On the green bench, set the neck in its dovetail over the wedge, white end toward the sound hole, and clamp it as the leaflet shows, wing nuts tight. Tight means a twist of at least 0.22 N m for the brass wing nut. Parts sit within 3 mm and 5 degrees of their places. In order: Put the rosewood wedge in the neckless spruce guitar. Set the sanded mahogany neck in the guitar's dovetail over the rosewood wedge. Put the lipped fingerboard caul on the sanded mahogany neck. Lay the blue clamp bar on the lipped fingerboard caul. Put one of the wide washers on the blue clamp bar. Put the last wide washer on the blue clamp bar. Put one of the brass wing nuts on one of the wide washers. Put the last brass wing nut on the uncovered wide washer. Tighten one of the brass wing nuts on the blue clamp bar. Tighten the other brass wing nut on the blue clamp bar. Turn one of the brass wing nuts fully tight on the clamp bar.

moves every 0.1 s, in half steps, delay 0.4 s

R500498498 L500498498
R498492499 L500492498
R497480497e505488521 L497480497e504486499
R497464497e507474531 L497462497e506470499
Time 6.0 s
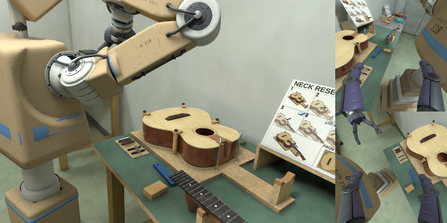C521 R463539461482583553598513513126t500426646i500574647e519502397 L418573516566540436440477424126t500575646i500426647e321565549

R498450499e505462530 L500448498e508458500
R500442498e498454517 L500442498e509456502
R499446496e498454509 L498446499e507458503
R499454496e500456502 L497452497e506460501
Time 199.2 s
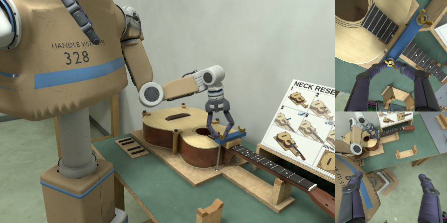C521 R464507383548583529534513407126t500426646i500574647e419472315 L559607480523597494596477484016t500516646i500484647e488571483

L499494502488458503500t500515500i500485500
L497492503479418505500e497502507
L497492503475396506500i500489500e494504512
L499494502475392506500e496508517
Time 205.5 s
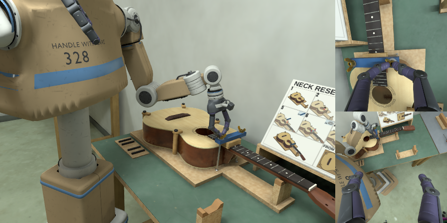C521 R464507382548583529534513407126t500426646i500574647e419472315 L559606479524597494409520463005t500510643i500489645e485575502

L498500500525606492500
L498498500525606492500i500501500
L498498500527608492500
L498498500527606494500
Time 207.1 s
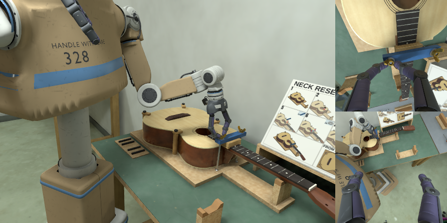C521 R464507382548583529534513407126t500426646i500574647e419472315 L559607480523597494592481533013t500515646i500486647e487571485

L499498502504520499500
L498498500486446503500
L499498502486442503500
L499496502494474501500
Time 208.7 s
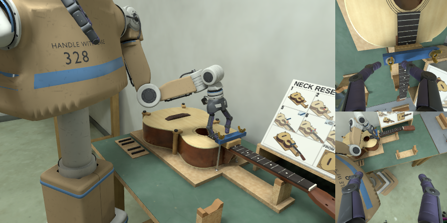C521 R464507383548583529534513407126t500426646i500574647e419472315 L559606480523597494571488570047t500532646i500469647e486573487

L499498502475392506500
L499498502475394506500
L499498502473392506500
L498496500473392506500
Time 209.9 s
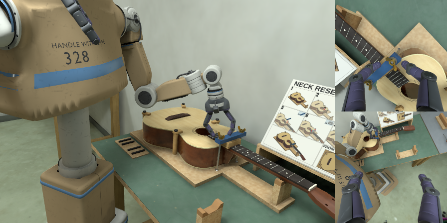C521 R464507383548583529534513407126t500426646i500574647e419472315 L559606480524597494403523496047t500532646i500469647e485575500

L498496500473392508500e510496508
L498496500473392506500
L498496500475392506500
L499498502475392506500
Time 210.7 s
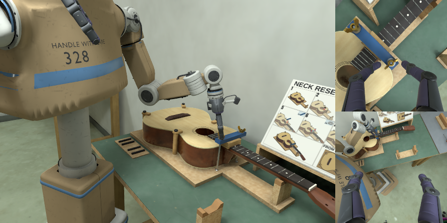C521 R464507383548583529534513407126t500426646i500574647e419472315 L559606480523597494505493400047t500532646i500469647e489574507

L498496500473390508500
L499496502475392508500
L499498502477400507500
L499498502484436504500
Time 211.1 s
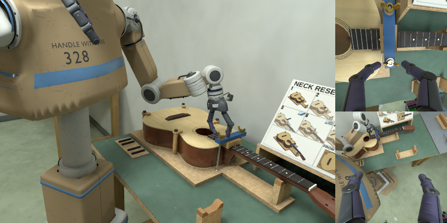C521 R464507383548583529534513407126t500426646i500574647e419472315 L559606480523597494574478436047t500532646i500469647e492573510

L496496501494476501500
hold
L498498500500500500500
hold
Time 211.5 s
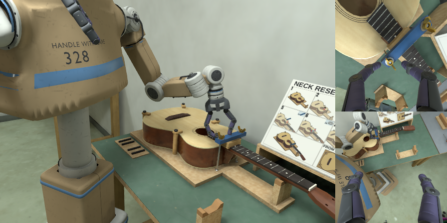C521 R464507383548583529534513407126t500426646i500574647e419472315 L559606480523597494597477499047t500532646i500469647e495571512

hold
L499500502502510500500t500494500i500506500
L499504504506526499500t500488500i500512500
L499504502514558497500t500488500i500512500
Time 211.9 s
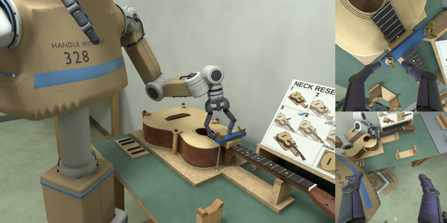C521 R464507383548583529534513407126t500426646i500574647e419472315 L559606480523597494597477501047t500532646i500469647e495571512

L498500500521592493500t500497499i500504499
L498498500527610492500t500489496i500517494
L497498503527612492500t500496499i500506498
L499498502527612492500t500486496i500519493
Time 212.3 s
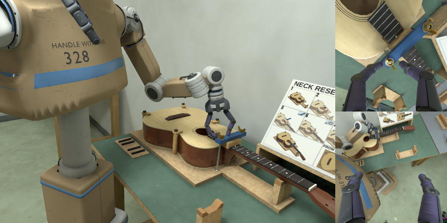C521 R464507383548583529534513407126t500426646i500574647e419472315 L559607480523597494595477480028t500522646i500477647e494571511

L499498502527612492500t500480492i500527487
L498498500527612492500t500479490i500530484
L496496501527612492500t500490495i500519490
L496496499527612492500t500496498i500511495
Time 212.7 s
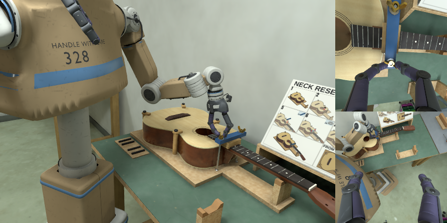C521 R464507383548583529534513407126t500426646i500574647e419472315 L559607480523597494549483415014t500516645i500485645e490573508

L496498501527612494500t500501500i500505498
L496498501527612494500t500503501i500501499
L496498501527614494500t500505502i500497501
L497500503527616492500t500506503i500495502
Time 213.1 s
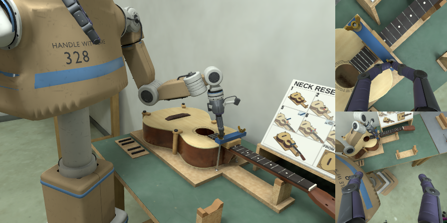C521 R464507383548583529534513407126t500426646i500574647e419472315 L560607480524597494471501404001t500509642i500491643e487575505

L497500503527614492500t500507503i500493502
L495500505527612494500t500504503i500497502
L497502505527612494500i500498501
L499500504527614494500t500499500i500501500
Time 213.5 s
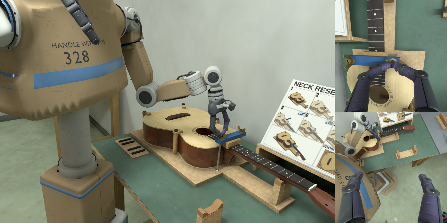C521 R464507382548583529534513407126t500426646i500574647e419472315 L560607480524597494412519457004t500511643i500490644e485575501

L500498502527614492500t500499500i500501500
L500498502527612492500
L499498502527612492500t500501500i500500501
L499498502527612494500i500499501
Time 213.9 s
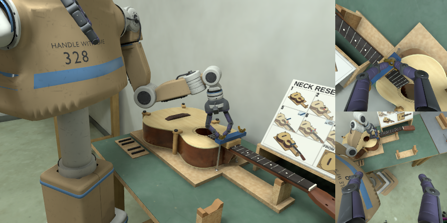C521 R464507382548583529534513407126t500426646i500574647e419472315 L559607480524597494411524537012t500515645i500486645e484575497

L499498502529614493500
L499498502529614491500
L497496503527612492500
L497496503527612494500
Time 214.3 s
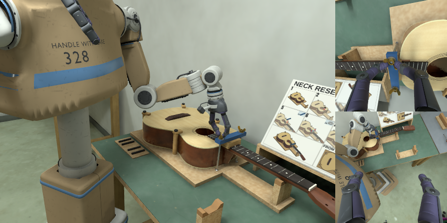C521 R464508382548583529534513407126t500426646i500574647e419472315 L559607480524597493467515593014t500516646i500485646e484574493

L499498502527610494500t500499500i500501500e515488476
L497498503523596495500t500499500i500501500
L497498503521584493500
L497498503519576494500
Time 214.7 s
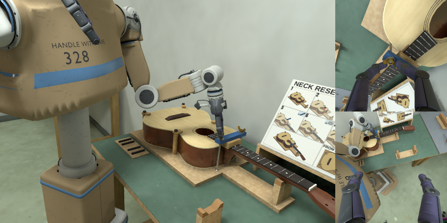C521 R464508382548583529534513407126t500426646i500574647e419472315 L559607480523597493546495589017t500517646i500484647e485573488

L497498505519574494500
L499498504518574496500
L499498504518574496500
L499498504517574494500
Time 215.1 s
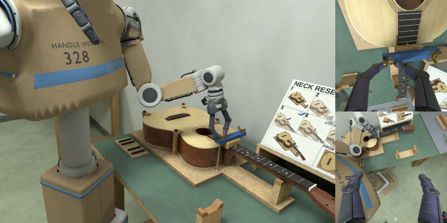C521 R464508382548583529534513407126t500426646i500574647e419472315 L559607480523597493588482544018t500519647i500484646e487571484

L499498504519576494500
L499498504519574494500
L499498504515562494500e504498501
L499498504500502498500
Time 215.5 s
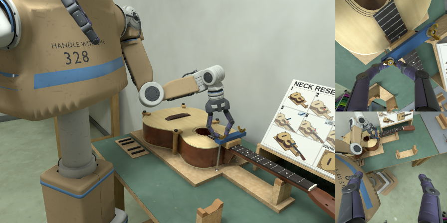C521 R464507382548583529534513407126t500426646i500574647e419472315 L559607480522597493597477492019t500520647i500484646e489570482

L499498504486444503500
L499498504486444503500
L499498504492474500500
Lt500501500i500499500
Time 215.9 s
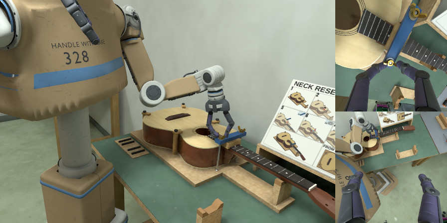C521 R464507382548583529534513407126t500426646i500574647e419472315 L559607480523597494589477461019t500520647i500484646e489569481

L499498502500500500500t500501500i500498500
hold
hold
hold
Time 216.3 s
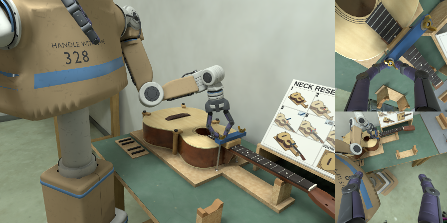C521 R464507383548583529534513407126t500426646i500574647e419472315 L559607480523597494596476487016t500517646i500484646e488570483

hold
hold
L499496502i500501500
hold
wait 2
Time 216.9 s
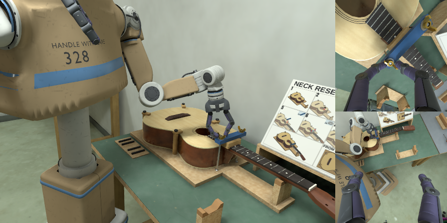C521 R464507382548583529534513407126t500426646i500574647e419472315 L559607480523597494596477486019t500518646i500483647e488570483

L499496502488456503500t500512500i500488500
L499494502479410505500t500514500i500486500
L497492503473390506500i500487500
L497492503473386506500
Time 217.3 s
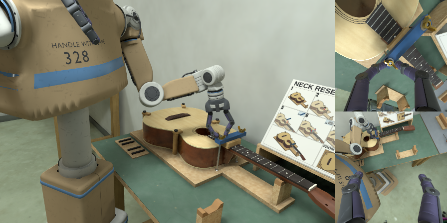C521 R464507382548583529534513407126t500426646i500574647e419472315 L559607480523597494596477486018t500518646i500483647e488570483

L499496502473386508500t500502500
L500498502473388508500
L499498502471386507500
L499496502473388506500
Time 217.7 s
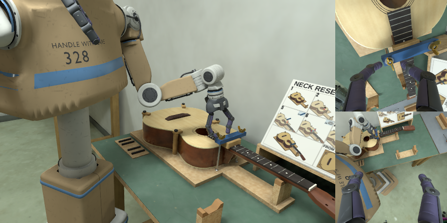C521 R464507383548583529534513407126t500426646i500574647e419472315 L559606480523597494581484556045t500531646i500470647e486572486

L499498502473388506500
L499498502473388506500
L498498500473388506500
L498496500473388506500
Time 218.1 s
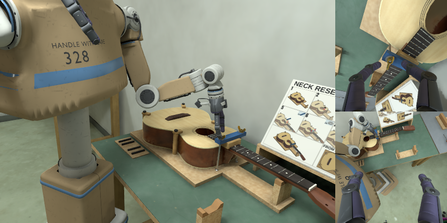C521 R464507382548583529534513407126t500426646i500574647e419472315 L559606480523597494515503599046t500532646i500469647e485574490

L499498502473390506500
L499498502471386507500
L499498502473388506500
L499498502475396506500
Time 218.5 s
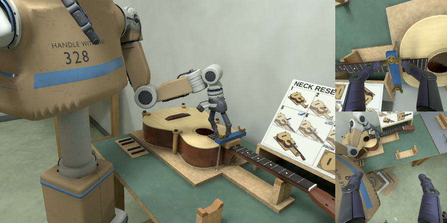C521 R464507383548583529534513407126t500426646i500574647e419472315 L559605480524597494440520577046t500532646i500469647e484575495

L497498503482434504500
L497498503492474502500
hold
hold
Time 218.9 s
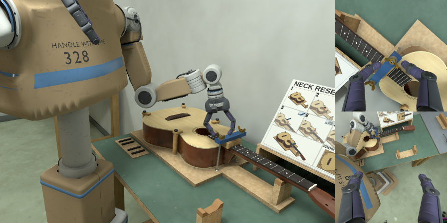C521 R464507383548583529534513407126t500426646i500574647e419472315 L559606480524597494403524506046t500532646i500469647e485575500

hold
L498502499t500488500i500512500
L499506496
L497504497t500488500i500512500
L498500500500504500500t500496499i500507498
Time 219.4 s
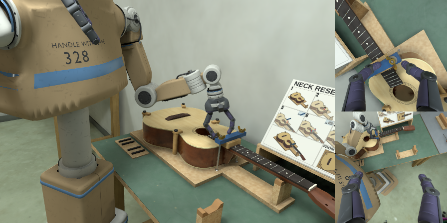C521 R464507383548583529534513407126t500426646i500574647e419472315 L559606480524597494403523494046t500532646i500469647e485575500

L499498502506530499500t500488495i500518493
L499496502514556497500t500496499i500506498
L498496500517570494500t500490497i500513495
L498498500517574494500t500493498i500510497
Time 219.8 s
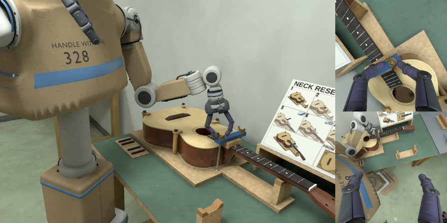C521 R464507383548583529534513407126t500426646i500574647e419472315 L559607479524597494403523495023t500520646i500480647e484575500

L498498499517576494500t500494498i500507498
L500500498519576496500i500507498
L500500498519578496500t500495499i500505499
L498500499518574496500t500496499i500503500
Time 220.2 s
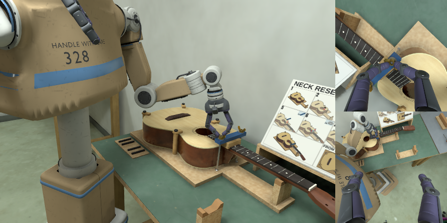C521 R464507383548583529534513407126t500426646i500574647e419472315 L559606480524597494409525534010t500515645i500489644e484575498

L497500497512550497500t500496499i500501500
L499504494508528498500t500494499i500502500
Lt500492498i500501500
hold
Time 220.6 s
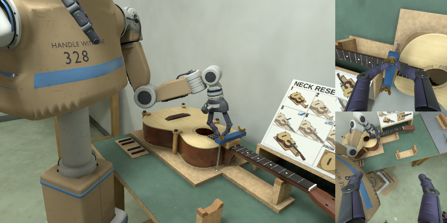C521 R464507383548583529534513407126t500426646i500574647e420472315 L559606480524597493438521575012t500517646i500489644e484575495

hold
Lt500495498i500495501
Lt500504499i500486503
Lt500509499i500480503
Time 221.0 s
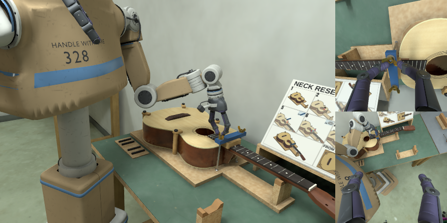C521 R464507383548583529534513407126t500426646i500574647e420472315 L559606481524597494450518585016t500522647i500489644e484575495

Lt500510499i500477503
Li500473504
Lt500503500i500469505
Li500466505
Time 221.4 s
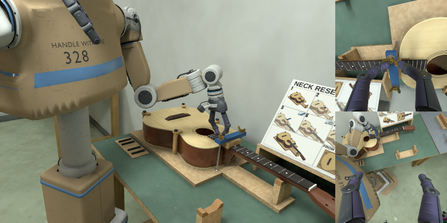C521 R464507383548583529534513407126t500426646i500574647e420472315 L560606481524597494451518585020t500526646i500490643e484575495

Lt500499500i500463505
Li500460504
Li500457504
Li500454503
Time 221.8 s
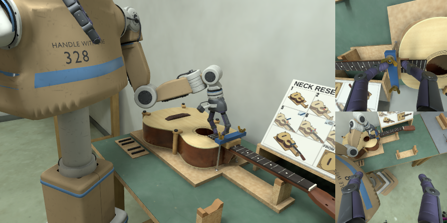C521 R464507383548583529534513407126t500426646i500574647e420472315 L559606481524597493451518585030t500533646i500486642e484575495

Li500452502
Li500450501
Li500448501
Li500482500
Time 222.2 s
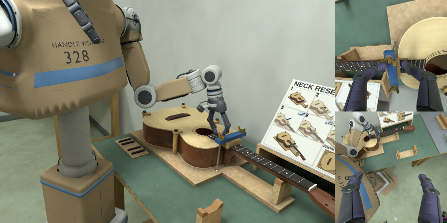C521 R464507383548583529534513407126t500426646i500574647e419472315 L559606482524597494451518585033t500532646i500483642e484575495

Li500520501
Li500531502
Li500526500
hold
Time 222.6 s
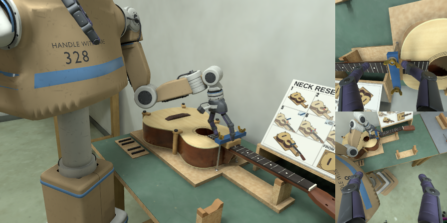C521 R464508382548583529534514407126t500426646i500574647e419472315 L560607479524597494452517586080t500532646i500436645e484575494

hold
hold
hold
hold
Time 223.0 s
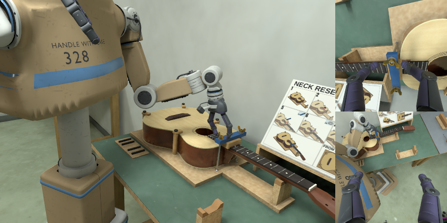C521 R464507383548583529534513407126t500426646i500574647e419472315 L559607480524597493451518586049t500532646i500466647e484575495

L497496503
hold
L498496500
hold
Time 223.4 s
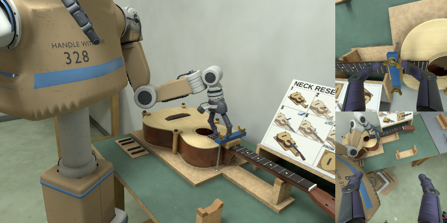C521 R464507382548583529534513407126t500426646i500574647e419472315 L559607479524597494451518586048t500532646i500468646e484575495

hold
L499496502492468502500
L499494502484434504500
L499494502481418504500
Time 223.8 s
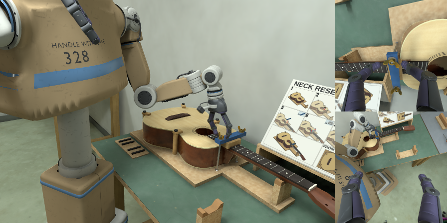C521 R464507383548583529534513407126t500426646i500574647e419472315 L559606479524597494451518586047t500532646i500468646e484575494

L499494502479418505500
L499496502479420505500
L499496502481422506500
L499498502489450505500
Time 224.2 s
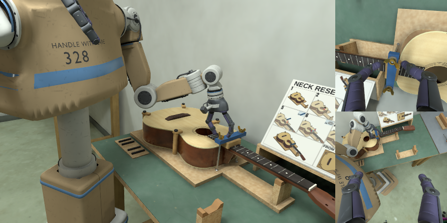C521 R464507383548583529534513407126t500426646i500574647e419472315 L559606479524597494423523560047t500532646i500468646e484575497

hold
hold
hold
L496502501501510498500t500488500i500511500
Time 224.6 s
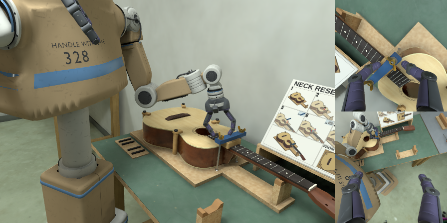C521 R464507383548583529534513407126t500426646i500574647e419472315 L559605480523597494404524513047t500532646i500468646e485575499

L497506503503522497500
L499504502508538498500t500488500i500512500
L499500502512550497500t500495500i500505500
L498498500513556495500t500497500i500504500
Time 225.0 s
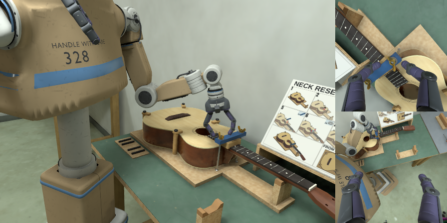C521 R464507383548583529534513407126t500426646i500574647e419472315 L559606479524597494404524514044t500530646i500469646e485575499

L499496502513556495500t500498499i500503499
L499496502514558497500t500492497i500511496
L499496502516558496500t500497499i500504499
L498498500516558496500t500493498i500510497
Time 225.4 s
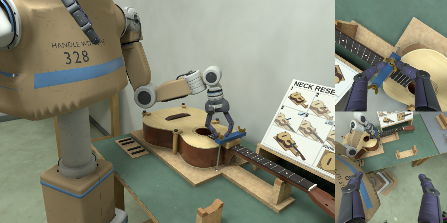C521 R464507382548583529534513407126t500426646i500574647e419472315 L559607479524597493414524546022t500519646i500480646e484575497

L498498500513554495500t500489496i500518493
L498498500508536498500t500487495i500520492
hold
Lt500488496i500521492
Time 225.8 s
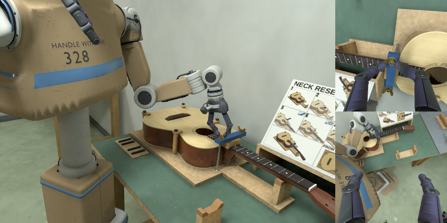C521 R464507383548583529534513407126t500426646i500574647e419472315 L559606480523597494440519578019t500517645i500481646e484575496

L500500500503520497500t500489496i500520492
hold
Li500519493
L500496500504518499500t500490497i500518493
